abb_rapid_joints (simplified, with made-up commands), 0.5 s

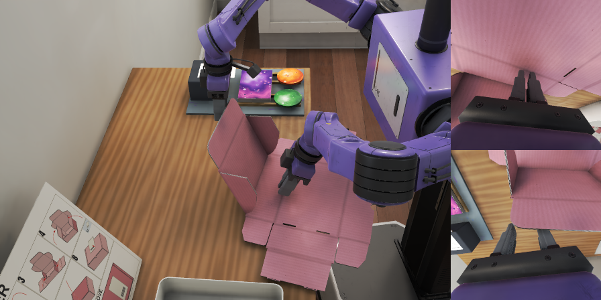R joints 120 25 69 88 -33 -101 98, 527 -80 172, 3 -1 -100, 17 98 0, 44. L joints 122 36 54 137 -89 -72 115, 392 89 35, 38 -6 -92, 16 99 1, 10. Torso joints 655. Base. Camera 555 937 980, -2 -73 -68, -99 9 -7
T_ROB_R: MoveAbsJ [119.9,24.8,69.1,87.6,-33.2,-100.9,97.9], v10, fine, tool0;
T_ROB_R: g_MoveTo 43.6;
T_ROB_L: MoveAbsJ [121.5,35.9,54.1,137.2,-89.2,-71.7,114.7], v10, fine, tool0;
T_ROB_L: g_MoveTo 10.2;
Set_torso [655.3];
Set_base [0.0,0.0,0.0];

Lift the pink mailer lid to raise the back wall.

T_ROB_R: MoveAbsJ [123.4,24.2,69.1,83.5,-28.5,-105.2,97.5], v50, fine, tool0;
T_ROB_L: MoveAbsJ [119.7,38.0,53.1,137.7,-92.5,-69.1,107.0], v20, fine, tool0;
